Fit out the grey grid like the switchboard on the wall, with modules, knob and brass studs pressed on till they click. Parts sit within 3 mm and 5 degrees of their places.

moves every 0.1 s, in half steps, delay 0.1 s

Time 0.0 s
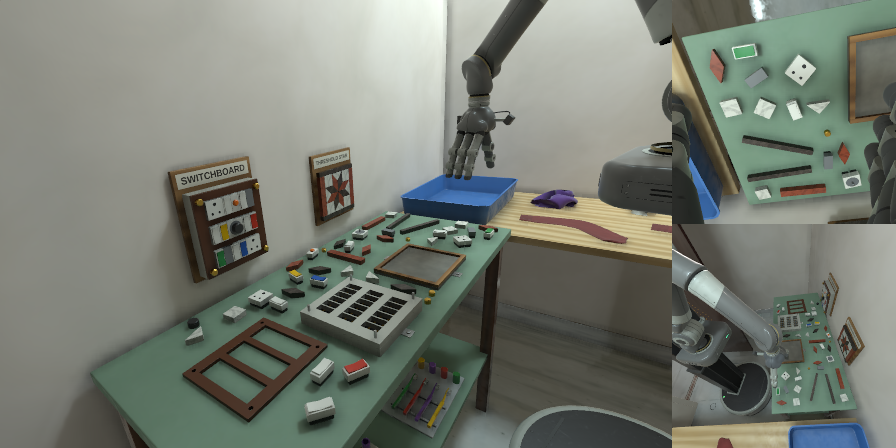C519 R605553517500600500423500437152t500408676i530590678m500590678r470590678e640420449

hold
B500500503
B500500509
B500500519
B500500528
R499500498 B500500537
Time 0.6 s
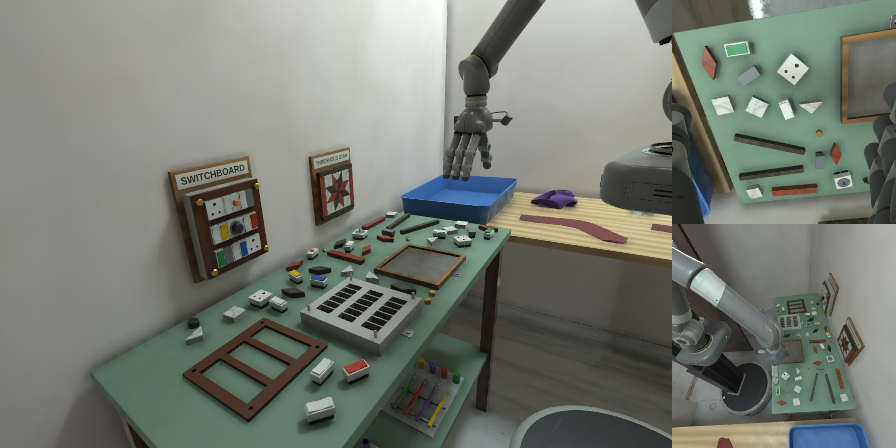C519 R599553513500600500426500433152t500408676i530590678m500590678r470590678e637420447

R499500498 B500500545
R499500498 B500500552
B500500558
B500500565
R499500498 B500500570
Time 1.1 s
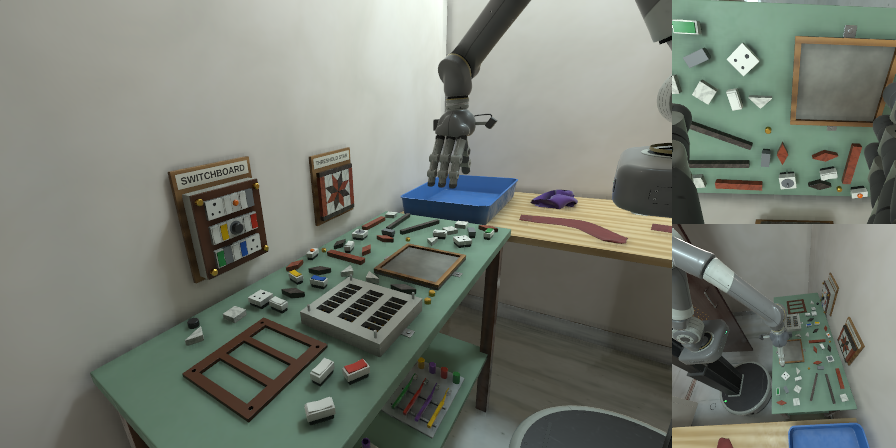C519 R579553493500600500442500419152t500408676i530590678m500590678r470590678e630420438

B500500574
B500500577
B500500579
B500500579
B500500579
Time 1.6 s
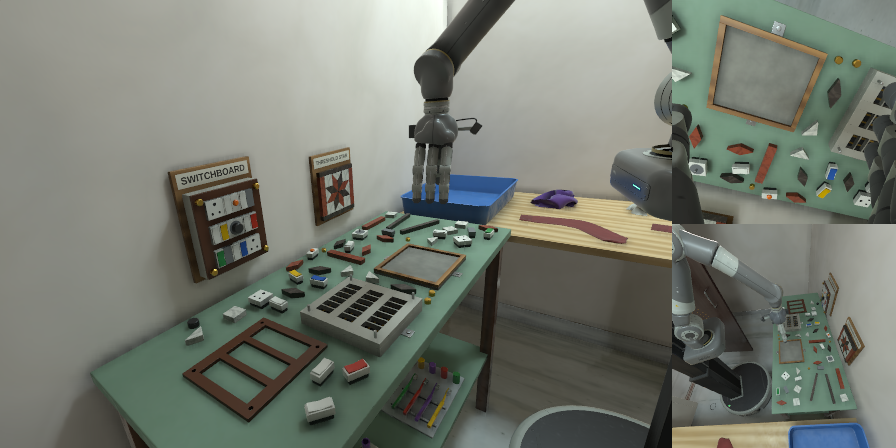C519 R557553460500600500468500405152t500408676i530590678m500590678r470590678e623420422

B500500578
B500500576
B500500573
B500500568
B500500563
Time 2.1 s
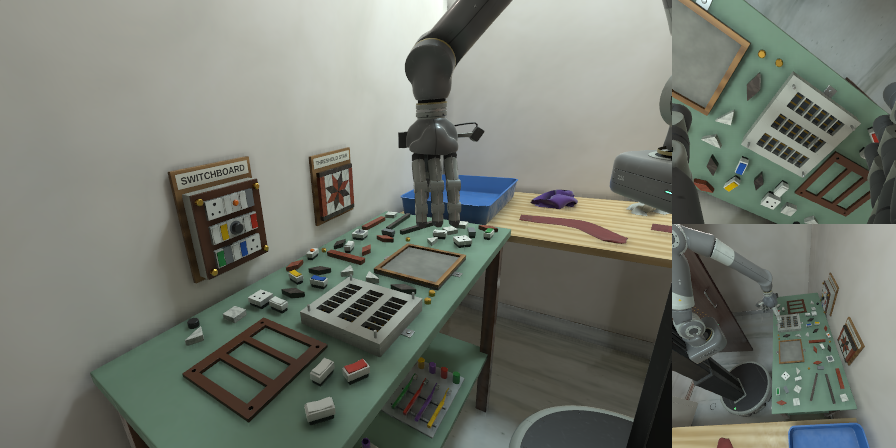C519 R547553423500600500497500400152t500408676i530590678m500590678r470590678e621420405

B500500557
B500500549
R499500502 B500500541
B500500533
B500500525
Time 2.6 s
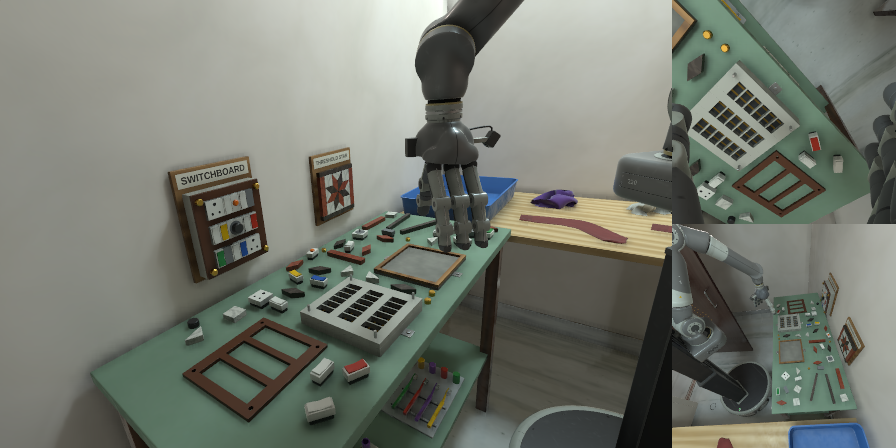C519 R547553399500600500514500401152t500408676i530590678m500590678r470590678e622420395

B500500516
R501500503
B507500497
B520500489
B535499481
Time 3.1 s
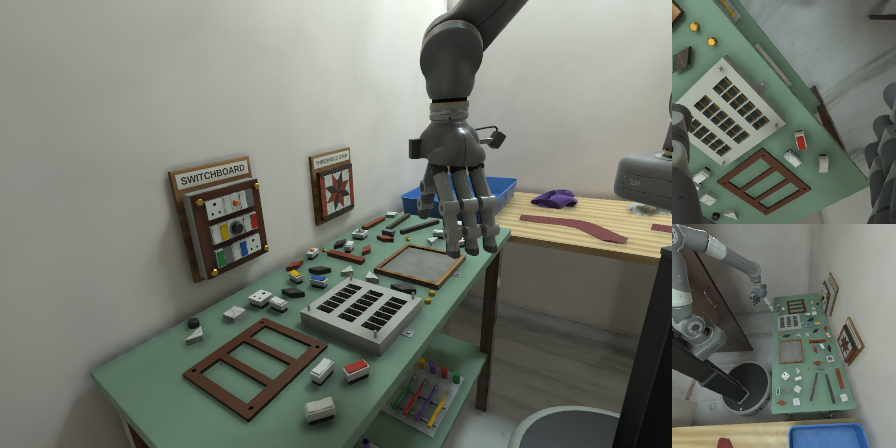C519 R544552397499600500516500401152t500408676i530590678m500590678r470590678e619420393

B547499474
R495502502 B554499472
B557498470
B555498469
B549499474
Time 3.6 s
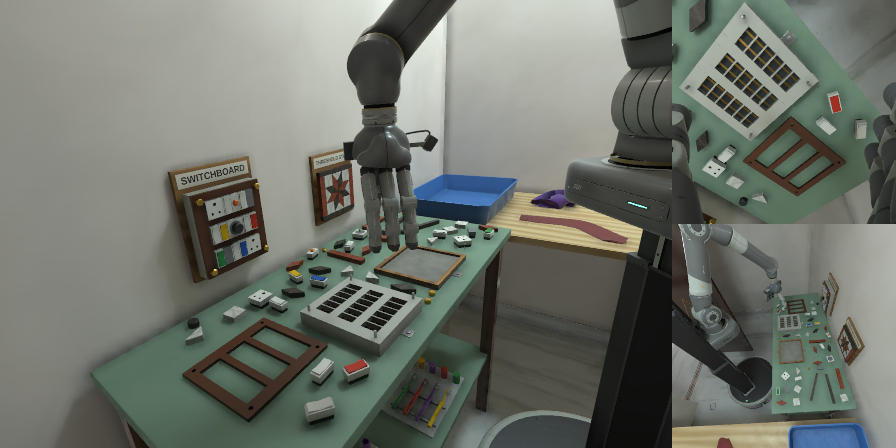C519 R514553408500600500505500400152t500408676i530590678m500590678r470590678e589420396

R502498501 B539499481
B526499486
B512500494
R504498499
hold
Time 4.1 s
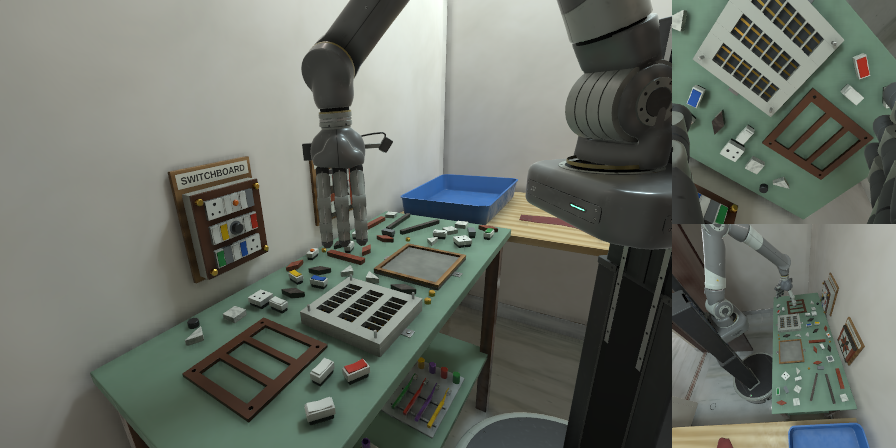C519 R502553414500600500501500400152t500408676i530590678m500590678r470590678e576420399

hold
hold
hold
hold
E499500
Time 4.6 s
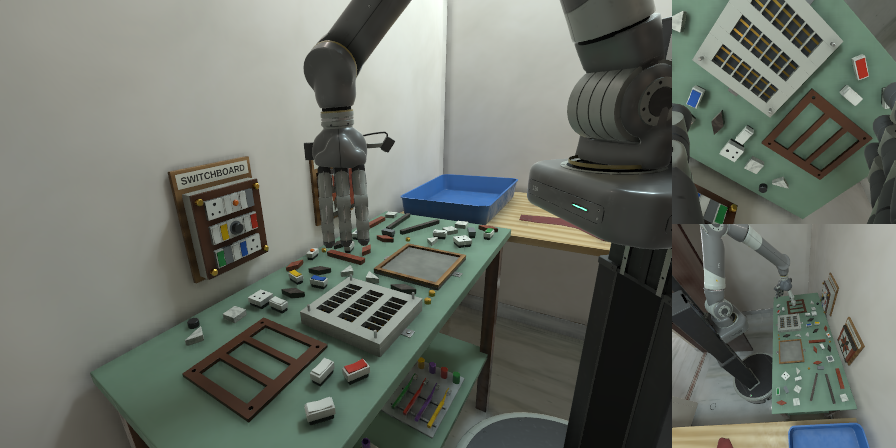C519 R502553414500600500501500400152t500408676i530590678m500590678r470590678e577420398

E484497
E455493
E421487
E395483
E384481
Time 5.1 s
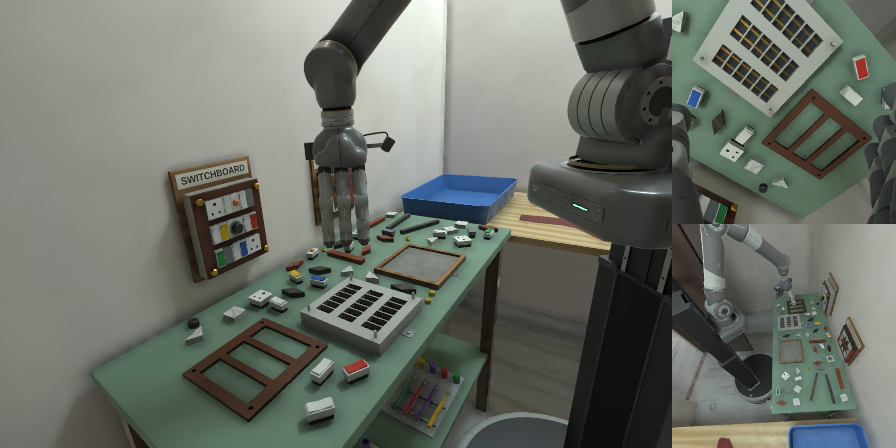C519 R502553414500600500501500400152t500408676i530590678m500590678r470590678e577420398

E391482
E416486
E450492
hold
hold
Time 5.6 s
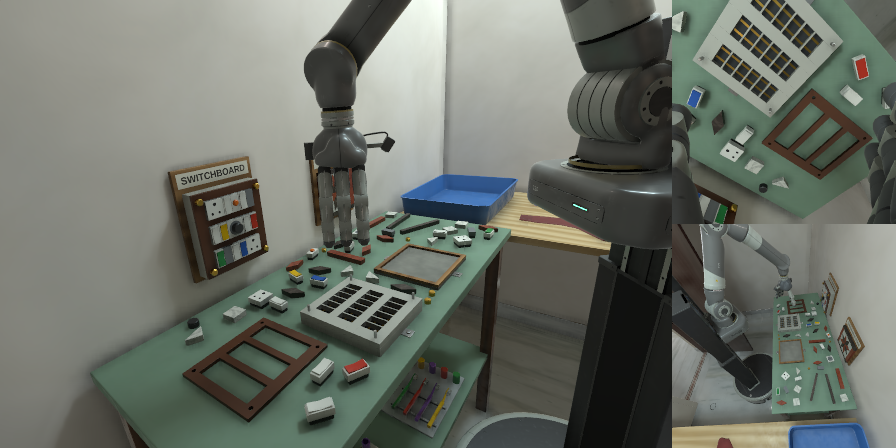C519 R502553414500600500501500400152t500408676i530590678m500590678r470590678e577420398

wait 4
Ri500501500r500501500
Ri500508497r500508497
Ri500517491r500517491
Ri500528483r500528483
Ri500524485r500524485
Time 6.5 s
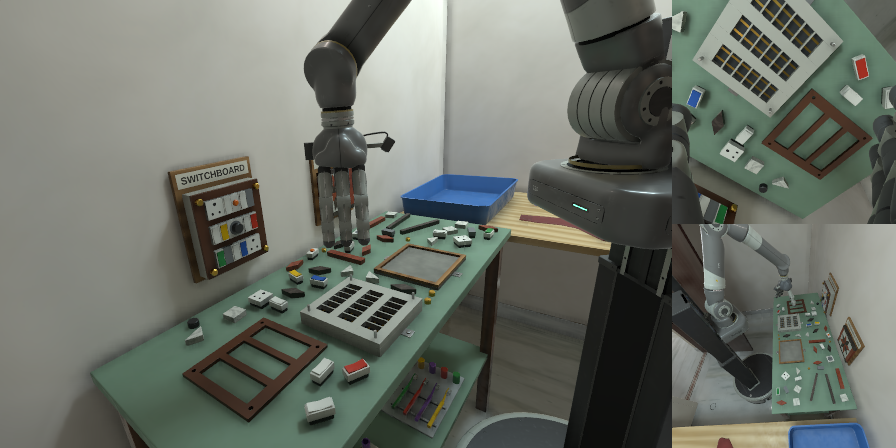C519 R502553414500600500501500400152t500408676i530601673m500590678r470601673e577420398

Ri500518487r500518487
Ri500509492r500509492
hold
hold
R500496500t500506500m500494500
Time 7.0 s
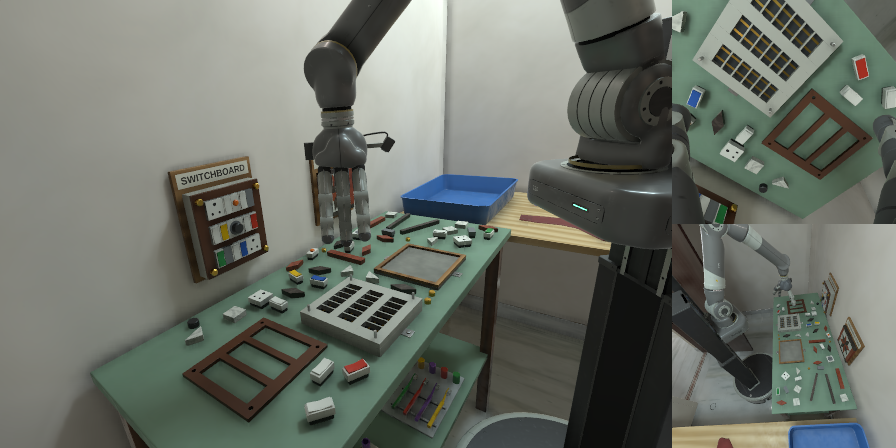C519 R502553414500600500501500400152t500407676i530624657m500590678r470624657e577420398

R500490500t500512500m500488500
R500482500t500511500m500489500
R498478501t500510499m500490499
R487476509500506500500t500508499m500490499
R472478516498512501500t500507500m500489500
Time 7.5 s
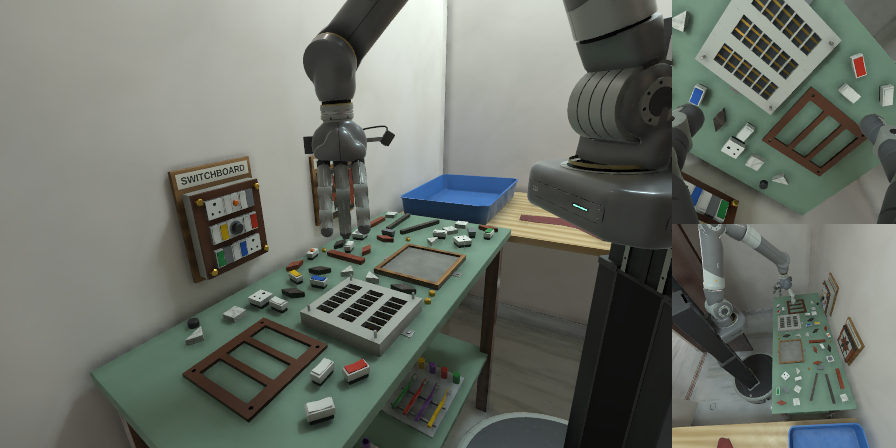C519 R502549414500600500500500400132t500421676i530625657m500576678r470625657e579419399

R458484523498516501500t500506500m500488500
R451490528498520501500t500507500m500487500
R443496533498524501500t500507500m500488500
R435498536498528501500t500508500m500488500
R433500540496530502500t500508499m500488500
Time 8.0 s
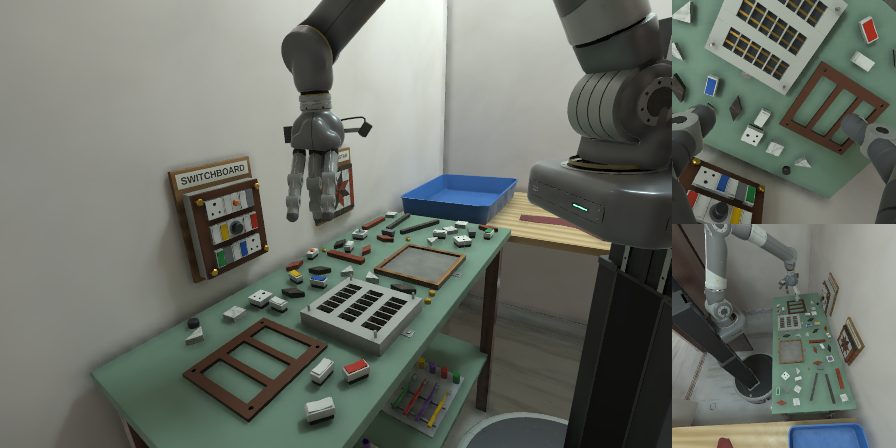C519 R489545421499600498481498402104t500430676i530625656m500558678r470625656e568425400

R431500541497528504500t500509500m500488500
R431502541497528504500t500509500m500488500
R432506538496528502500t500510500m500488500
R435522536496526502500t500510500m500495500
R443540533496524502500t500510500m500495500
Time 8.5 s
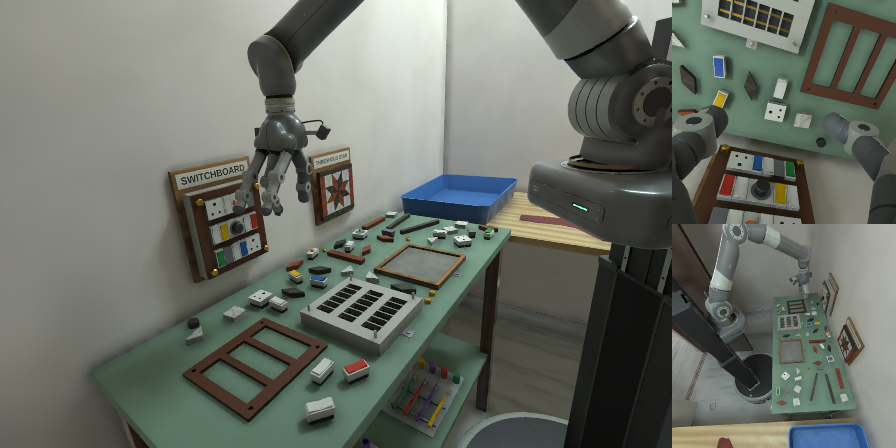C519 R469546432498600496455495411075t500442676i530625656m500540678r470625656e553436405

R453556527499520503500t500510500m500497500e450552507
R465570519499514503500t500511500
R477578511499510503500t500512500
R485582510501506502500t500504499i500499501m500492498r500499501
R492580506501504502500t500517496i500497503m500472492r500497503
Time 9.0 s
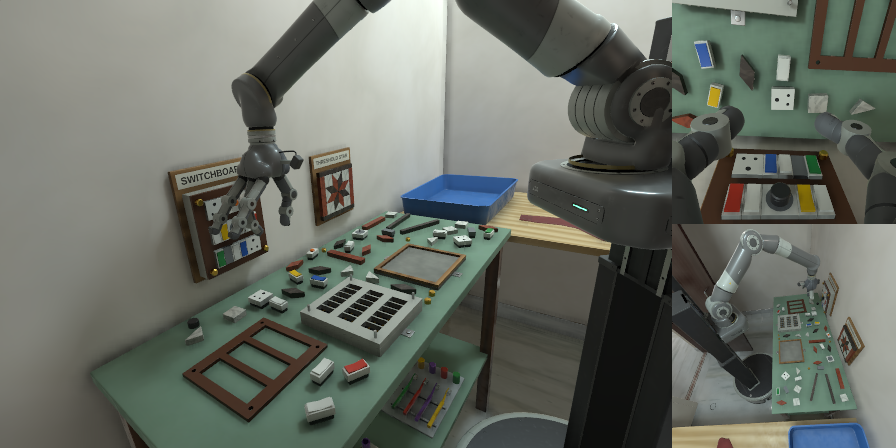C519 R459564438497600494441493419057t500457676i530625656m500537678r470625656e541451408

R496578502t500503499i500500501m500496499r500500501
R500572500t500502501m500508502
R500564500
R502554499
R502544499
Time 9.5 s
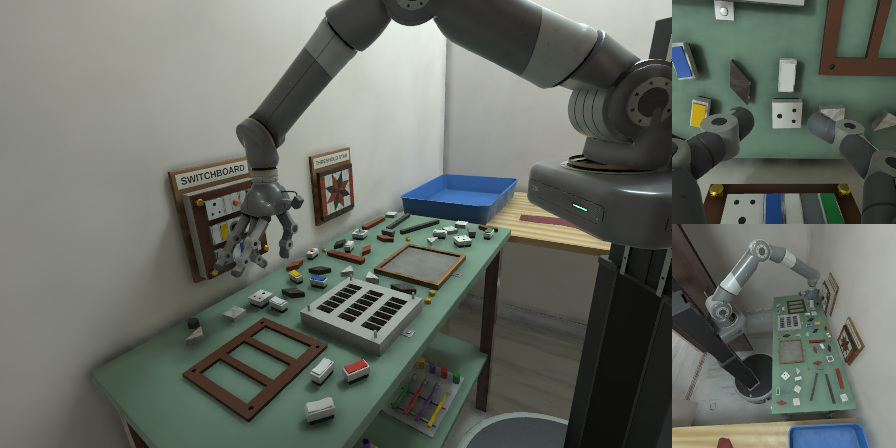C519 R458584439496600495440493420050t500461676i530625657m500535678r470624657e535460410

R500536500e488520499
R499528498e489518496
R499520498
R500510500
hold
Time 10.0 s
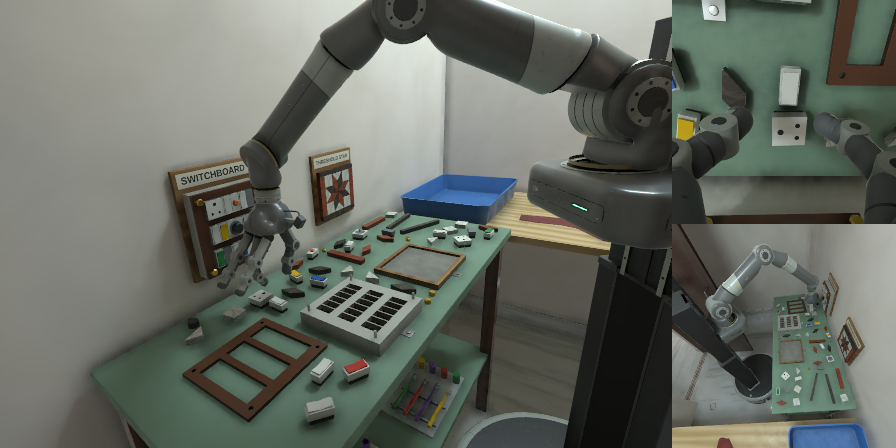C519 R458592438496600495441493420052t500461676i530624657m500536678r470624657e533464410

hold
hold
R500502500t500505500m500496500
R499502498t500507500m500494500
R501504497t500512497i500499501m500483496r500499501
R501506497t500503500i500500499m500498500r500500499
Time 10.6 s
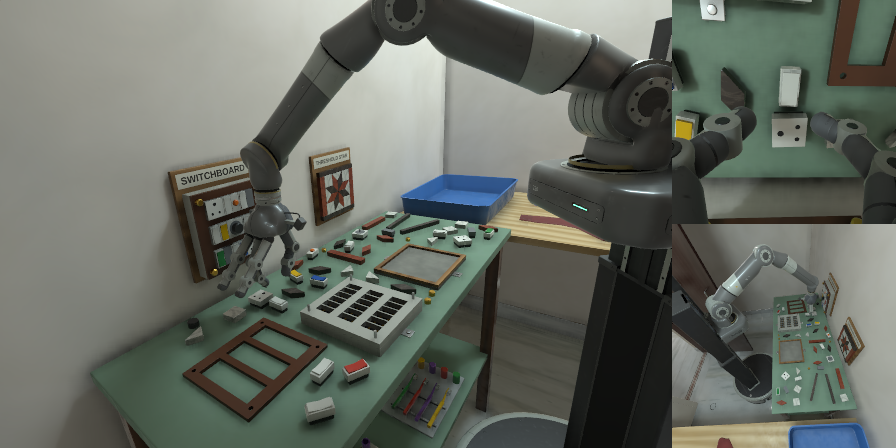C519 R458593438496600495441493420040t500467676i530624657m500530677r470624657e533464410

R501510497t500505500m500496501
R500512496t500514497i500499501m500482495r500499501
R501516493500502500500t500502501i500503497m500498501r500503497
R503518492t500512497i500503498m500483495r500503498
R503520492t500496501i500504496m500509503r500504496
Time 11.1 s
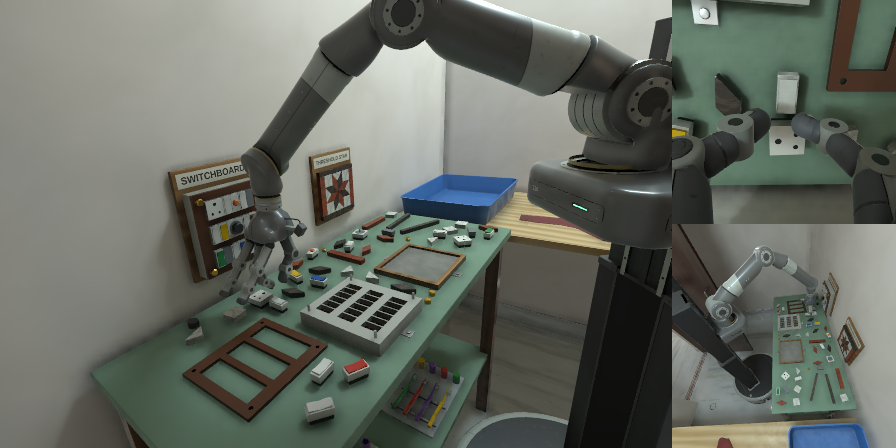C519 R458597437496600495440493420020t500476675i530622660m500518676r470622660e532466409

R501520493t500496501
R502522495i500502498m500511503r500502498
R500524496
R501522497
R499518498
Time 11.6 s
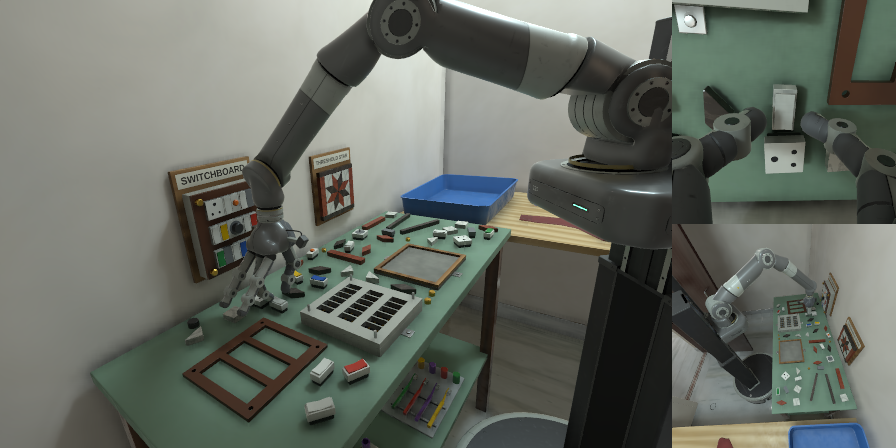C519 R458603435496600495440493420030t500472676i530625657m500525678r470625657e530470409

R500516500
R500514500
R499512498
R499508498
R500504500
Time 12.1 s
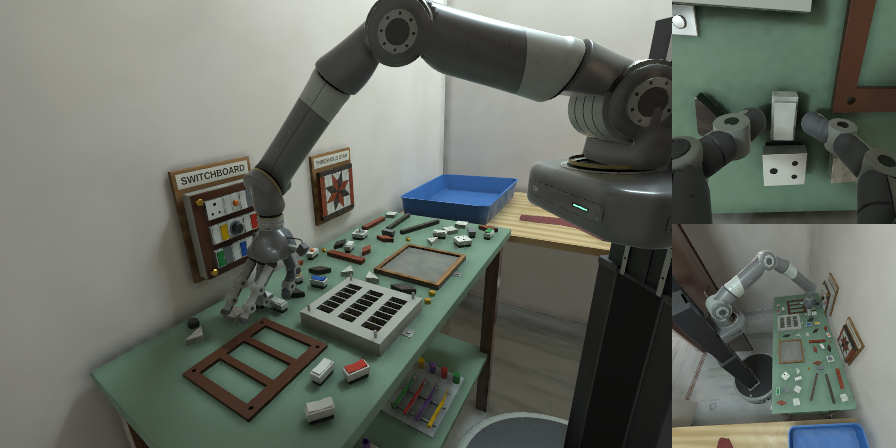C519 R458607435496600495440493420030t500472676i530625657m500526678r470625657e529472410

R500502500
R500502500
hold
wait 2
R500502500t500508500m500492500
Rt500502499m500497499
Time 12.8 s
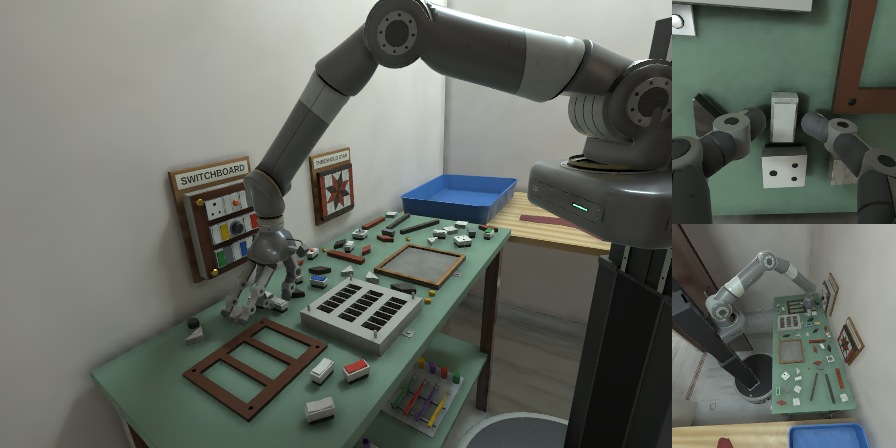C519 R458607435496600495440493420029t500473676i530625657m500525678r470625657e529473410

R500502500t500506498i500496503m500491497r500496503
R500502500t500505500i500501500m500495500r500501500
R500504500t500503501m500497501
R500502500t500501500i500501499m500498500r500501499
R502494499t500505498i500495505m500490496r500495505
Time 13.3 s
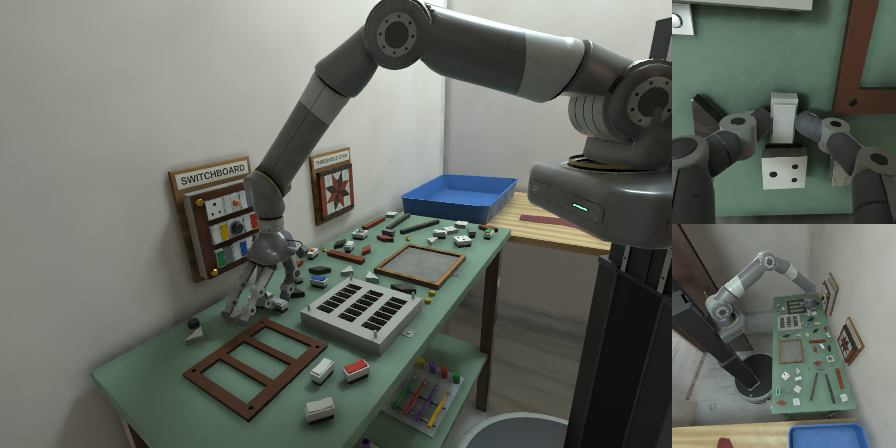C519 R458608435496600495440493420019t500477676i530624657m500520678r470624657e529473410

R502484499t500510495i500493506m500483492r500493506
R501464502i500492506m500484493r500492506
R502444504t500512496i500491507m500483493r500491507
R508426503i500493505m500483494r500493505e522450489
R519416502e530438488
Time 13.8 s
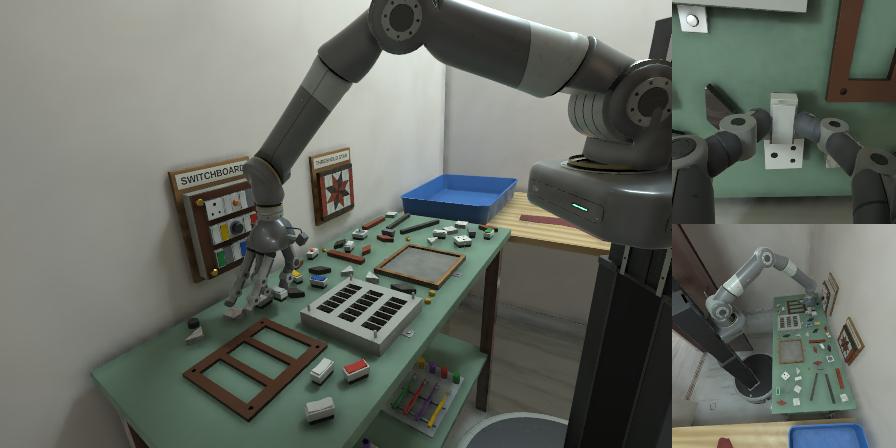C519 R459596435496600495440493420017t500478675i530609669m500518677r470609669e532464408

R555426504i500499501r500499501e543422492
R595448507e555414498
R618472509499502498500e557420503
R622492509e555434507
R614504509e546450511
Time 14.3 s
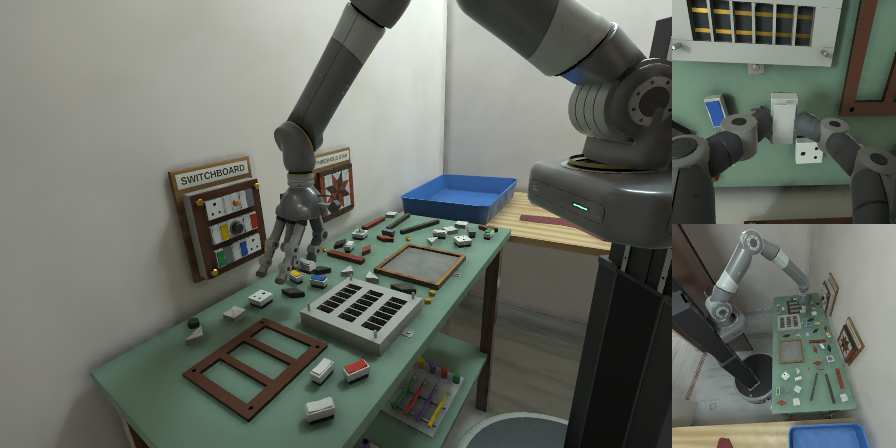C519 R484584437495600495439493421017t500478675i530608670m500518677r470608670e547443408

R597510508e535464512
R570520506
R544530503
R521530501
R504522500
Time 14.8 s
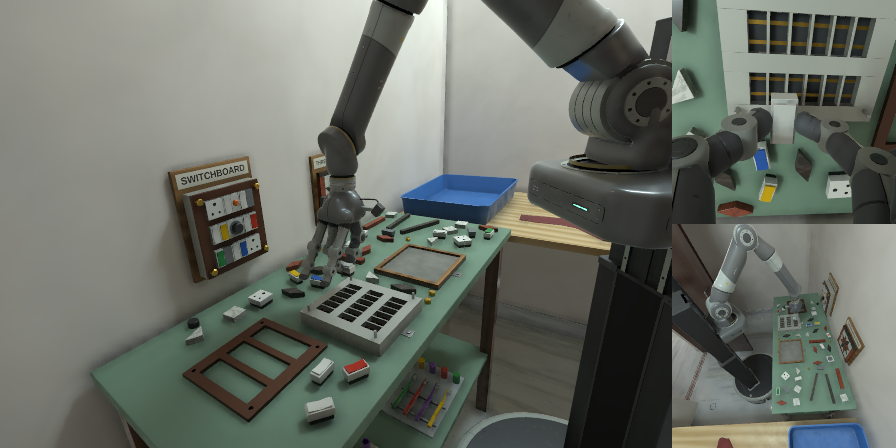C519 R501590438496600495439493421017t500478675i530608670m500518677r470608670e551439412

R500512500
hold
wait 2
R500502500
R500506500
R501514502
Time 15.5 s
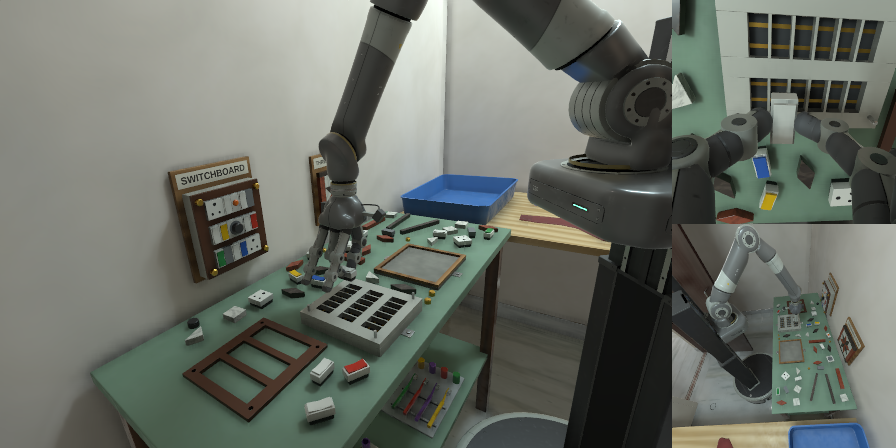C519 R501592438496600495439493421017t500478675i530608670m500518677r470608670e550440413

R501522502500498500500
R500528500
R500532500
R500530500
R500524500
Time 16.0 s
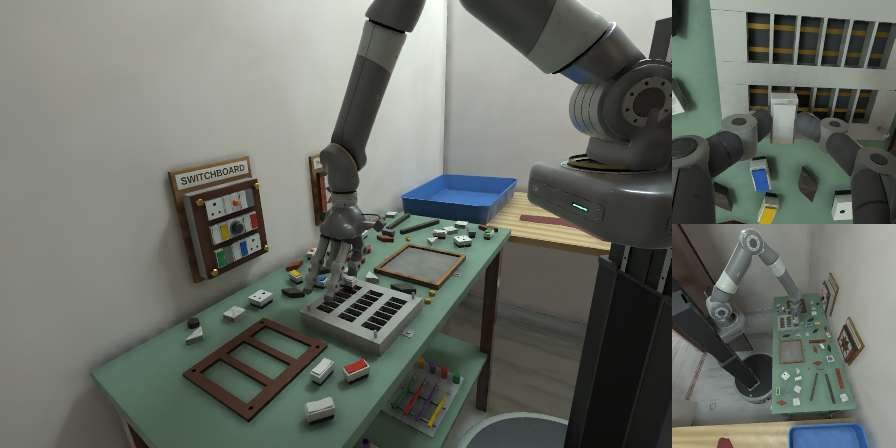C519 R501599439496600495440493420017t500478675i530608670m500518677r470608670e546445415

R500516500
R501510497
hold
R500508500
hold
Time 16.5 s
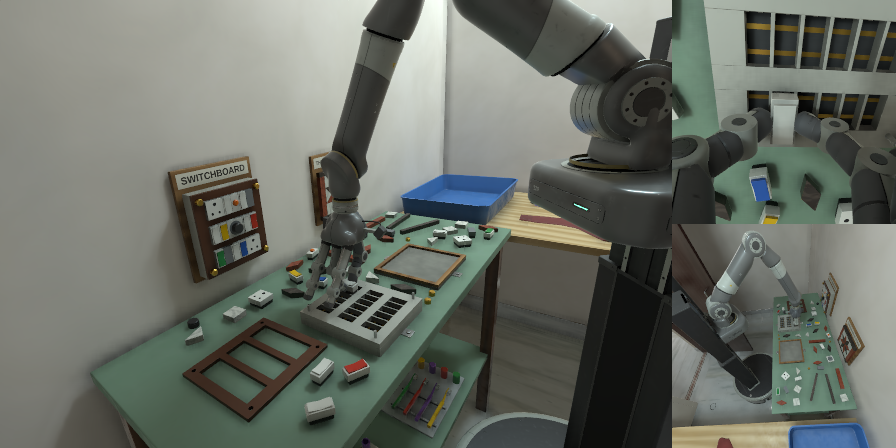C519 R501601439496600495440493420016t500479675i530608670m500518677r470608670e545446416

hold
Rt500505498m500491497
R500506500t500500501m500499500
R500504500t500498500m500501500
R500502500t500497500m500502500
Rt500497500m500503500
R502498499t500498500
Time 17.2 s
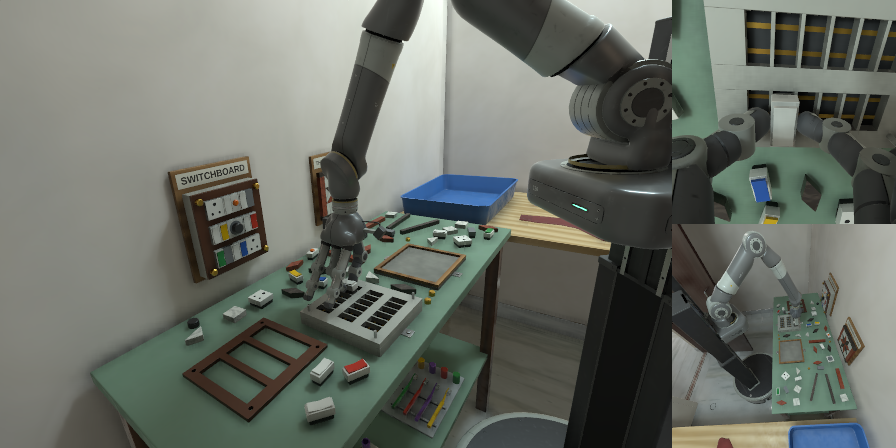C519 R501601439496600495440493420022t500476675i530608670m500521677r470608670e545446416

R502492499i500501499m500502500r500501499
R500486500t500499500i500508494m500502500r500508494
R500474500t500498500i500509493m500502500r500509493
R500466500500504500500i500511492r500511492
R500474500501528497500i500510492r500510492
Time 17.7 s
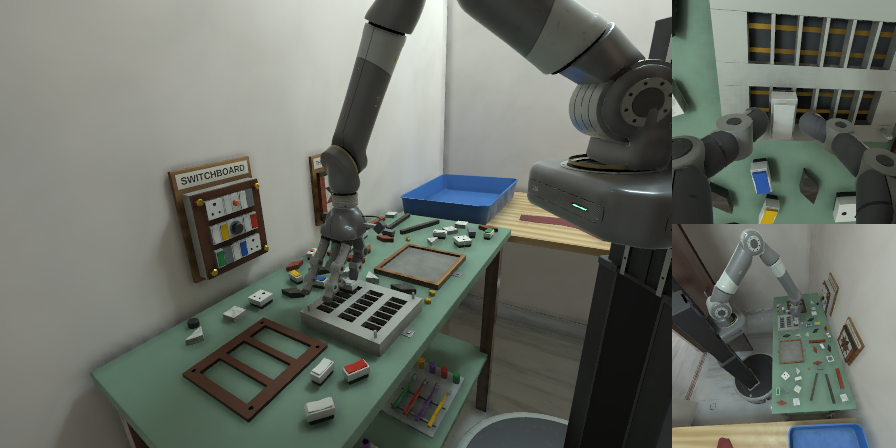C519 R501596439496600495439493421027t500474675i530616664m500524678r470616664e548443415

R500488500500554496500i500508493r500508493e495500458
R497496499500566496500
R500498500500568496500
R500500500500568496500i500504496r500504496
R500500500500568496500
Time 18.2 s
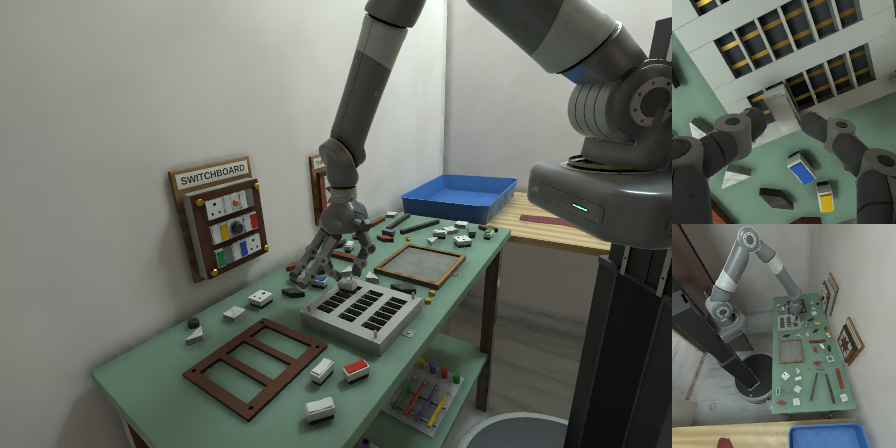C519 R501594439497600496405496470028t500473675i530620661m500524678r470620661e546444404

R499502498502568495500i500505496r500505496
R499500498503568496500e488518453
R499500498501566497500i500504496r500504496
R500500500501566497500i500501499r500501499
R498500501502560499500
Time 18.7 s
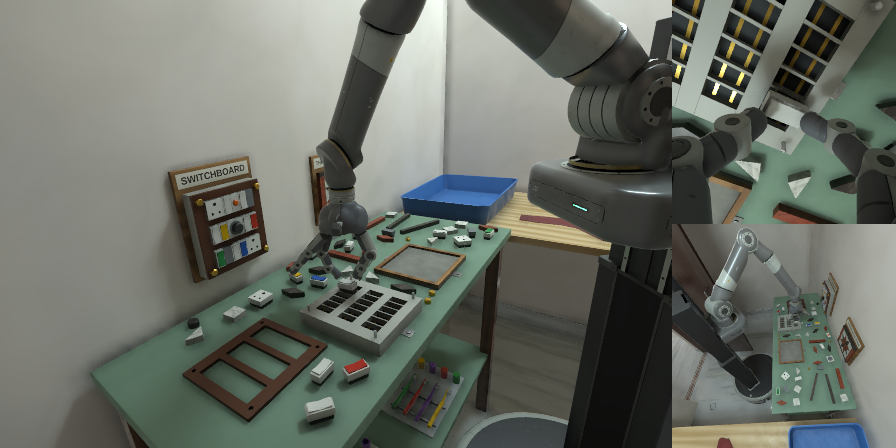C519 R501594439499600499406500535028t500473675i530625657m500524678r470625657e543448393

R500500500502550499500
R500500500502536499500
R500500500502522499500e495512480
hold
hold
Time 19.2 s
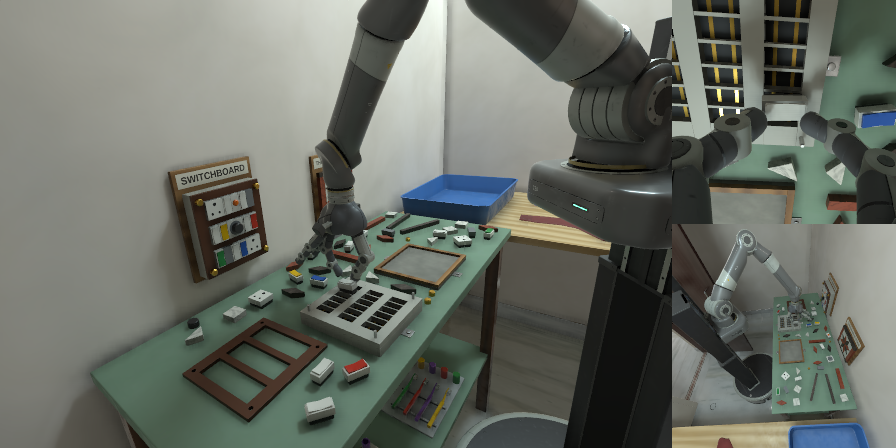C519 R501594439500600500421500561028t500473675i530625657m500524678r470625657e542451387

R500500500500500500500
hold
Rt500503500m500497500
Rt500504500m500496500
R501502502
R501506502t500504500m500496500
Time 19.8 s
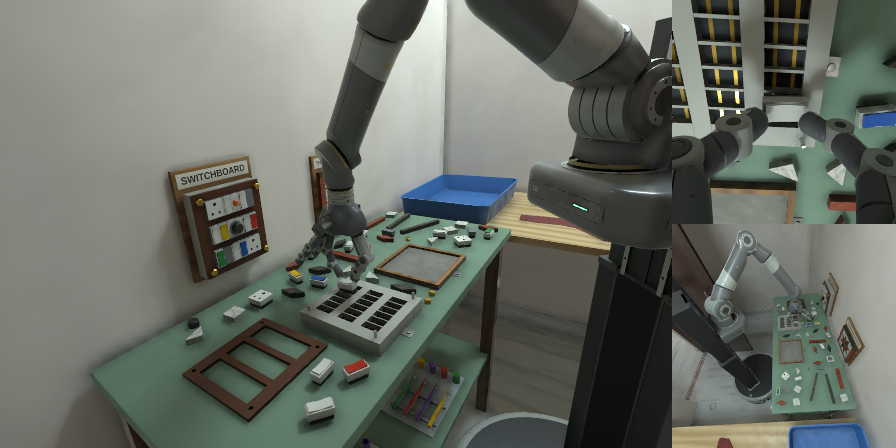C519 R501594439500600500421500561023t500476675i530625657m500522678r470625657e542451387

R500510500t500504500m500496500
R500516500
R500520500t500508497i500497502m500486495r500498502
R502524499t500520491i500494505m500469485r500494505
R502530499t500529486i500493506m500458475r500493506
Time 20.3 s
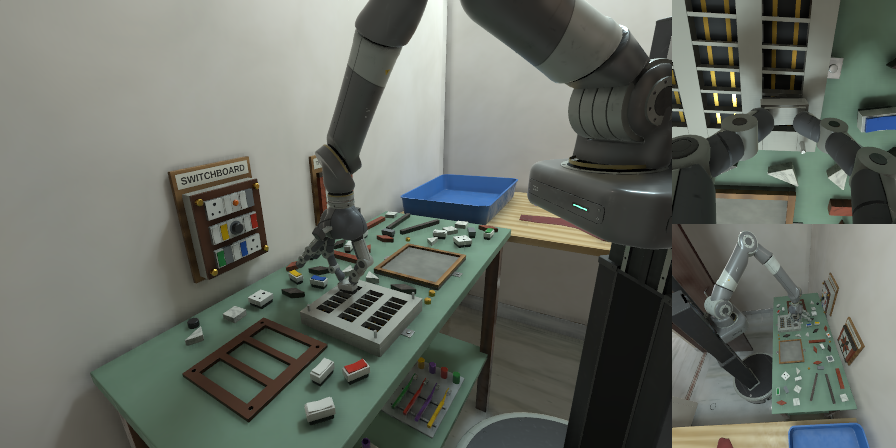C519 R501597439500600500421500561010t500480675i530623658m500513676r470624658e540453388

R496528502t500526488i500492506m500470482r500492506
R492524506t500521492i500492506m500481490r500492506
Rt500518494i500492506m500486493r500492506
Rt500516495i500492505m500490495r500492505
R490516507t500514496i500492505m500493497r500492505
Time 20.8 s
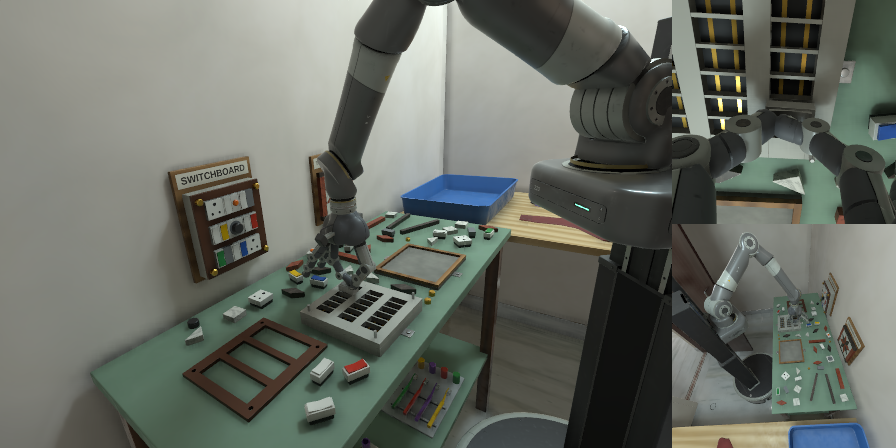C519 R502600438501600499421501561000t500483673i530612667m500500671r470612667e539455388

Rt500511497i500492505m500497499r500492505
Rt500509498i500493504m500499500r500493504
R492510506t500502500i500501499m500507503r500501499
R492500506t500489502i500514491m500523506r500513491
R494480505t500480502i500522485m500533506r500519487
